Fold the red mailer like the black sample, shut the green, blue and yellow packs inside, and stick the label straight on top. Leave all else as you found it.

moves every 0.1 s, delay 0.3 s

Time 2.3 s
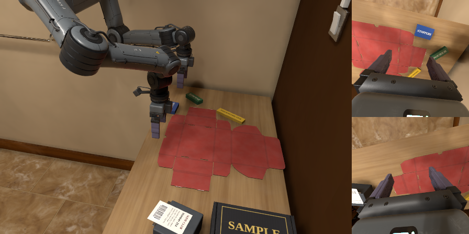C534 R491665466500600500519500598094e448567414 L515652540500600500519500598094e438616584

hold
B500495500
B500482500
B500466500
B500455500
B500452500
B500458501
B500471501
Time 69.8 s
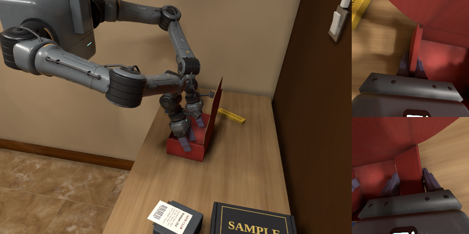C534 R524688471541591487469500405062e471594418 L541698521537592488470500405014e497594590

R497504489499500498500
R497505490499500498490
R497505490499501498490
R497503492499501499469
hold
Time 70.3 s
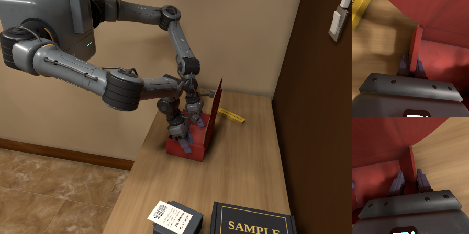C534 R523690467544589487470500405040e469594415 L541698521537592488470500405014e497594590

hold
hold
hold
hold
hold
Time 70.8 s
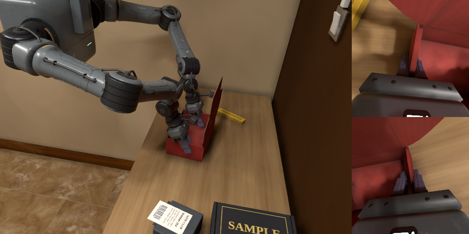C534 R523691466545588486469501405018e468595413 L541698521537592488469499405014e497594590

hold
hold
R499509498
R499517498
R498520498
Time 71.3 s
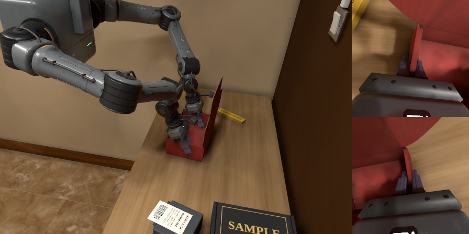C534 R523691465545588487469501405015e468595412 L541698521537592488469499405014e497594590

R497521499
R497521499
R496521500500500500505
R497520500
R497522500
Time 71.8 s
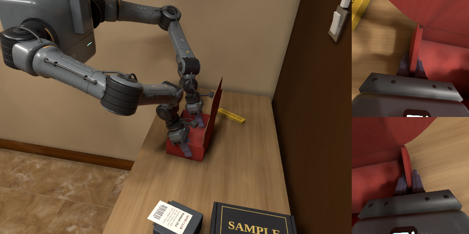C534 R524695465545588486469500405014e468597414 L541698521537592488469500405014e497594590

R498521500
hold
hold
R498518499498499495500
hold
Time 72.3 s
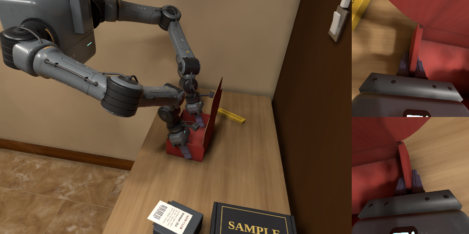C534 R523697465541590487469500405014e468599414 L541698521537592488469500405014e497594590

hold
R499511499 L498506501
R498505500 L497502501
R493504501e500499500 L492501502
R487505502 L486502503
R482506503 L482504504
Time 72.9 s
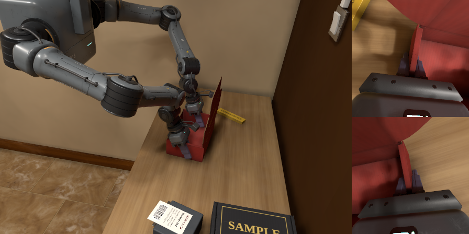C534 R523697465541590487469500405014e468599414 L541698521537592488469500405014e497594590

R481507504 L481505504
R488507503 L487505503
R494507501
hold
hold
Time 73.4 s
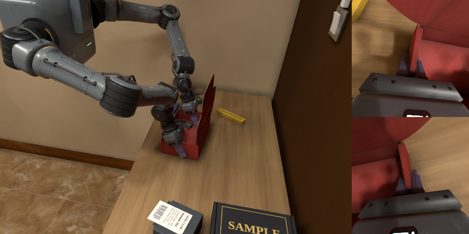C534 R517696466543589486469500405013e468598413 L536697522540591487470500405014e496593594

R496504501499500498526 L496502499499501499540
R496498501 L495498498499501499540
R497480501 L496494498499500499540
R500459500 L500490499499500499540
R498450499502505499500e501472494 L503489500500500499540
R490455495504511501500e502461498 L501490501501500499540
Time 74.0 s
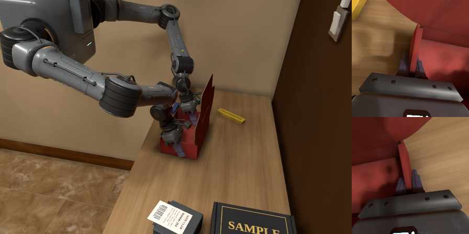C534 R516696466543589486469500405014e468598413 L534697522540591487469500405014e496593594

R481469490506518503500e504457500 L499490500
R476481487507524504500e500461501 L500490501
R474487486508527504500e498463501 L500489500
R473490486509527504500e495467498 L500489500
R472492485509527505500e491479490 L500489500
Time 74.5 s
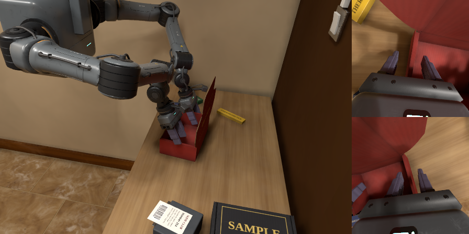C534 R512675463540590484454504411039e468581410 L534691522541590487469500405066e496590596

R472492486508527505500e489485485 L500490500
R473491487508527505500e487486483 L500490501
R473491487509527504500e484489480 L500489501
R473492487509527504500 L500490501
R473491487508527505500 L500490500500501500500
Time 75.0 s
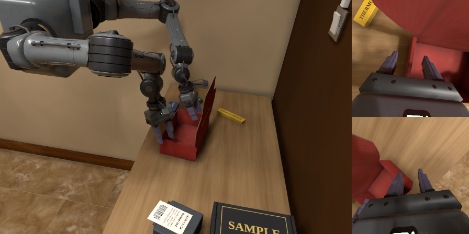C534 R497669455523596482416510446039e465566406 L534685522541590487469500405065e496587597

R474491487508526505500 L500490500
R474491488509526504500 L500489500
R474491488509527504500 L500490500
R476492489508525504500 L500491500e501492500
R485496493505515503500 L500494501
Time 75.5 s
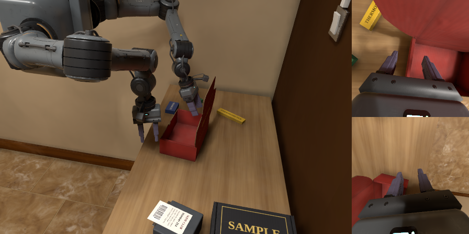C534 R482663447507599490400507497039e454563392 L534679522541590486468500405065e495583598

Re495496498
hold
hold
R500500500
hold
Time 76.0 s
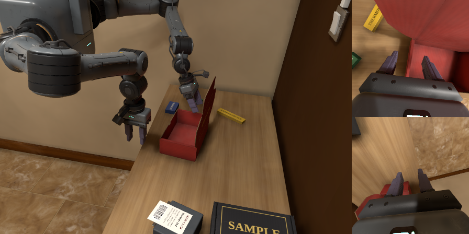C534 R473660443500600500405500531039e442564381 L534675522541590486468500405065e495581599

L500500499
R501500500
hold
hold
R500500500
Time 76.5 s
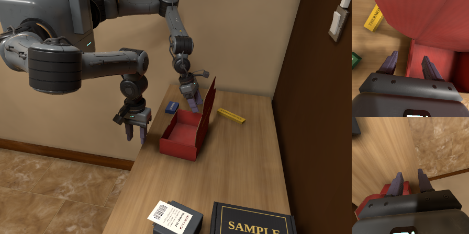C534 R473660443500600500405500531039e443564382 L534675522541590486468500405065e495581599

hold
R500499500 L500501500
R500498500
R500496500e500497500 Le500498499
R500493500e501494500 Le500496499
R500491500e500491499
R500489500e500489500 Le501495498
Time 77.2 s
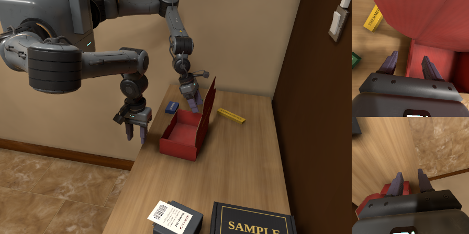C534 R473659443500600500405500531039e443563382 L534675522541590486469500405065e495581598

R500487500e500487500 L499501500e501494497
R500485500e501484500 Le500493497
R500484500e501483500 L500501500e500493497
R500482500e500482500 Le500492497
R500481500e500481500 Le500492497
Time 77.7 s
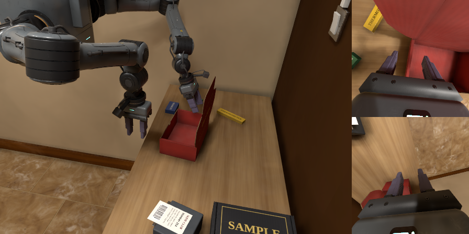C534 R473653443500600500405500531039e443558382 L534675522541590486469500405065e495578598

R500480500e500479500 Le500491497
R500479500e500479500 Le500491496
R500479500e500479500 Le500491496
R500478500e500479500 Le500491495
R500478500e500479500 Le499491495
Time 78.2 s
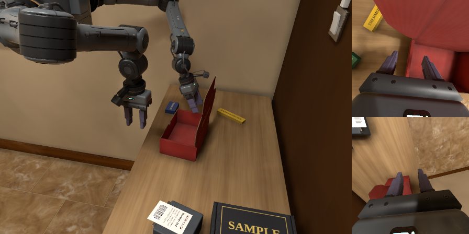C534 R473642443500600500405500531039e443547382 L534675522541590486468500405065e496573596

R500479500e500479500 Le499491495
R500480500e501479500 Le499491495
R500481500e501480500 Le499491495
R500482500e500481500 Le499491495
R500483500e500483500 Le499493495
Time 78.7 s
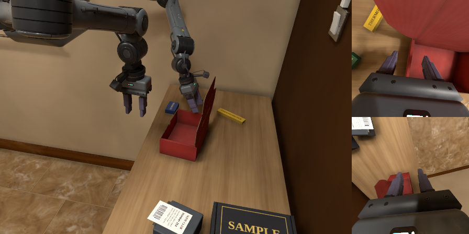C534 R473630443500600500405500531039e443536382 L534675522541590486468500405065e496568593

R500484500e500484500 Le499494496
R500486500e500486500 Le499494496
R500488500e500488500 L500499500e499494497
R500490500e500491500 Le499496498
R500493500e500493500
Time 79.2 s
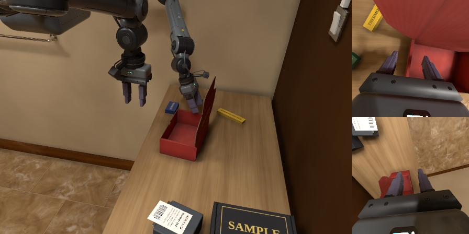C534 R473621443500600500405500531039e443525382 L534675522541590486468500405065e495564590

R499495500e499495499
L500499500
R500499500
hold
hold
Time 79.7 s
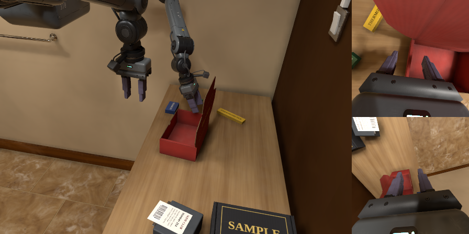C534 R473616443500600500405500531039e443521382 L534675522541590486469500405065e495562588

hold
L500500501 B500500499
L500500503 B500500498
L500500504500499500500 B500500497
L500499505 B500499495
L499499507500498500500 B500499493
L500500508 B500500492
L500500510500498500500 B500500491
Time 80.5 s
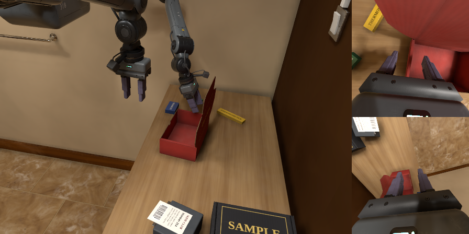C534 R473616442500600500405500531039e442521381 L534675522541590486469500405065e495562589

L500500512500498500500 B500499490
L499500512500498500500 B500499489
L499500513500497500500 B500499487
L500500515500497500500 B500499486
L499500516500497500500 B500499485
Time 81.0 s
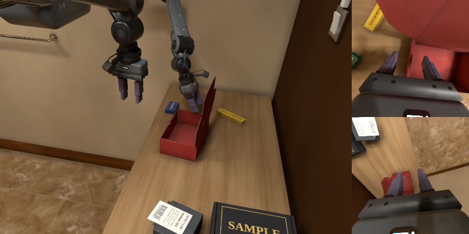C534 R470616439500600500406500534039e438521379 L534675522541590486469500405065e496561589

L498500517500497500500 B500498484
L499500519500497501500 B500498482
L499500519500496501500 B500499482
L499500520500496500500 B500499481
L499500522500496500500e497495513 B500498480
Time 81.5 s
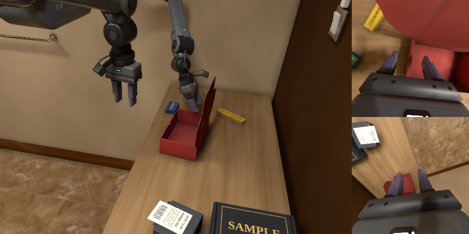C534 R466616435500600500408500539039e430521377 L534675523541590486469500405065e499560589

L498500521500496500500 B501498479
L499500522500496500500 B501498479
L499500524500496500500 B500499478
L498500524500495500500 B500499477
L498500525500495500500 B500498477
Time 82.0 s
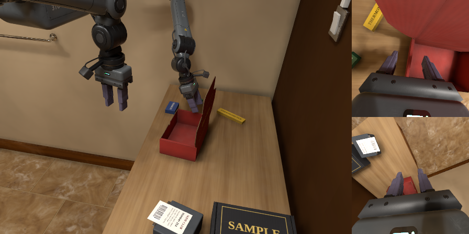C534 R460616428500600500411500546039e420520373 L534675522540591486469499405065e503558588

L499500524500495500500 B501498477
L498500525500495500500 B501498476
L498500526500496500500 B500498476
L498500526500496500500 B500498476
L497500526500495500500 B501498476
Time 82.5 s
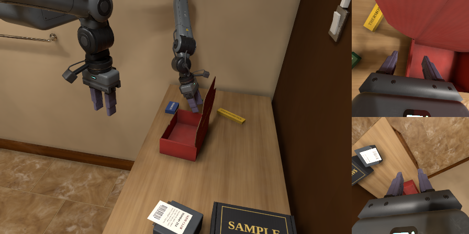C534 R453616422500600500416500554039e408520371 L534675522540591486469499405065e507557587

L498500525500495500500e495495516 B501498476
L499500525500495500500 B500498476
L498500525500495500500 B500498476
L498500526500495500500 B501498476
L498500525500496500500 B501498476
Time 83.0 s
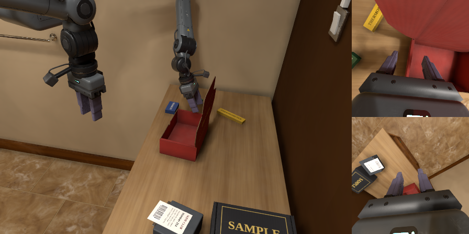C534 R445616416500600500421500561039e395521369 L534675522540590486469499405065e510555586

L498500524500496500500 B501498477
L498501524500495500500 B500499478
L498500523500495500500 B500499478
L498500523501496500500 B501498479
L498500522500496500500 B501498479
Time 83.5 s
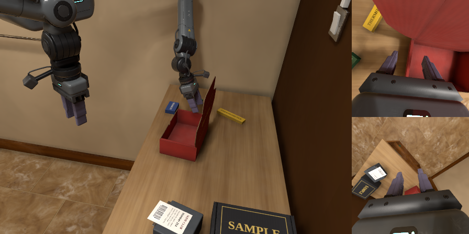C534 R435616410500600500427500568039e382521368 L534675522540591486468499405065e513553584

L498500520500496500500 B501498480
L498500520500496500500 B500499481
L499500518500497500500 B500499482
L499500518500497500500 B500499483
L498500517500497500500 B501499484
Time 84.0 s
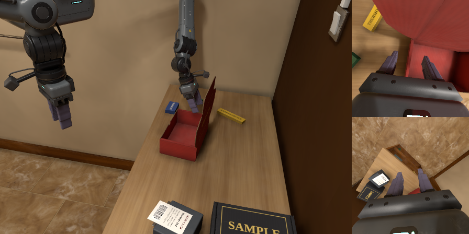C534 R427616406500600500433500574039e370521368 L534675522540591486468500405065e515552582

L498500516500497500500 B501499485
L499500514500497500500 B500499487
L499500513500497500500 B500499488
L499500512500498500500 B500499489
L500500510500498499500 B500499490
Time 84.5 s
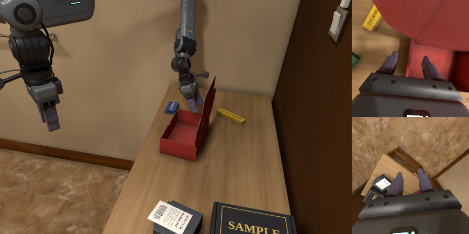C534 R421616403500600500438500578039e361521370 L534675522540591486468499405065e517550580

L499500509 B500499491
L499500508500499500500 B501499492
L500500506 B501499494
L500500504500499500500 B500500496
L499500504 B500500497
